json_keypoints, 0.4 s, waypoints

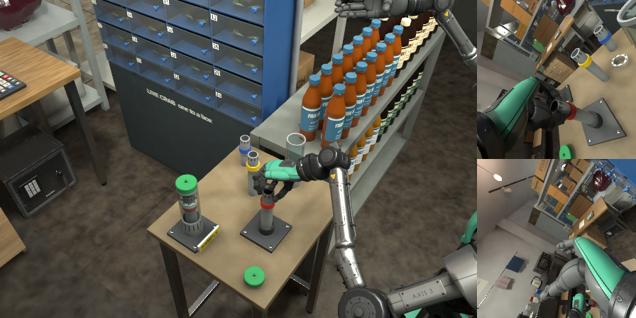R 575 -45 574, -8 99 12, 99 9 -6, 96, tips 15 -12 123, 21 106 124, 4 106 125, -13 107 122, -28 104 102. L 570 271 167, 16 30 -94, -95 -21 -23, 27, tips 15 -24 125, 24 -66 126, 6 -67 125, -10 -41 61, -21 -40 55. Camera 102 839 996, 51 -51 -69, -71 -70 -2
{"right": {"points": [584.7, -164.0, 559.5, 517.4, -50.3, 577.2, 632.8, -40.1, 570.5], "thumb": [14.9, -12.0, 123.1], "index": [21.1, 105.6, 124.2], "middle": [3.9, 106.3, 125.3], "ring": [-12.5, 106.7, 121.6], "little": [-28.1, 104.4, 102.2]}, "left": {"points": [551.3, 234.5, 280.0, 548.1, 266.1, 161.9, 592.6, 275.7, 172.5], "thumb": [15.0, -24.3, 124.7], "index": [23.5, -65.6, 125.9], "middle": [6.1, -66.7, 125.4], "ring": [-9.6, -40.7, 60.6], "little": [-21.3, -40.3, 55.0]}}

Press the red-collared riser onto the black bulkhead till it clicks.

{"right": {"points": [584.6, -164.0, 559.5, 517.3, -50.4, 577.1, 632.7, -40.2, 570.5]}, "left": {"points": [551.2, 234.3, 266.0, 556.1, 267.5, 149.8, 584.4, 273.7, 156.6], "thumb": [18.2, -58.5, 112.3], "index": [21.5, -47.8, 119.9], "middle": [5.3, -50.3, 119.5], "ring": [-9.6, -41.9, 57.0], "little": [-21.4, -41.4, 52.6]}}
